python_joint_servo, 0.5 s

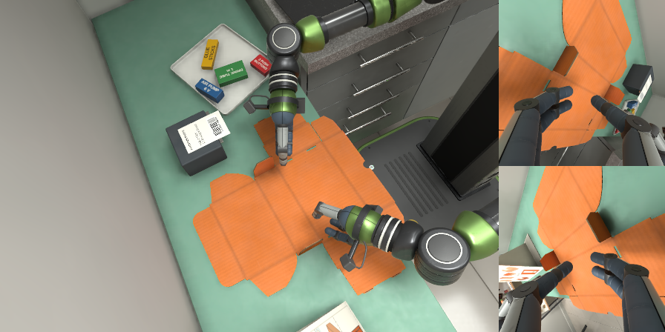R joints 4 -2 91 76 -66 94, 541 -81 897, 30 51 -80, -37 -71 -59, 26, tips 0 -22 145, 12 21 147, -12 22 147. L joints 6 -5 94 75 -64 95, 534 98 897, 33 -49 -81, 42 -69 59, 26, tips 0 22 145, 12 -21 147, -12 -21 147. Torso joints 713. Base. Camera 669 244 1656, -6 -40 -91, -90 42 -13
right.servo_j([0.069, -0.034, 1.587, 1.320, -1.145, 1.638])
right.gripper.move(0.026)
right.move_thumb(0.000, -0.022, 0.145)
right.move_index(0.012, 0.021, 0.147)
right.move_middle(-0.012, 0.022, 0.147)
left.servo_j([0.100, -0.079, 1.633, 1.314, -1.109, 1.650])
left.gripper.move(0.026)
left.move_thumb(0.000, 0.022, 0.145)
left.move_index(0.012, -0.021, 0.147)
left.move_middle(-0.012, -0.021, 0.147)
torso.move(0.713)
base.move(0.000, 0.000, 0.000)

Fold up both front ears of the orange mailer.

right.servo_j([0.239, -0.056, 1.630, 1.176, -1.705, 1.506])
right.gripper.move(0.027)
right.move_index(0.012, 0.021, 0.146)
right.move_middle(-0.012, 0.021, 0.147)
left.servo_j([0.280, -0.104, 1.677, 1.179, -1.680, 1.512])
left.gripper.move(0.027)
left.move_index(0.012, -0.021, 0.146)
left.move_middle(-0.012, -0.022, 0.147)
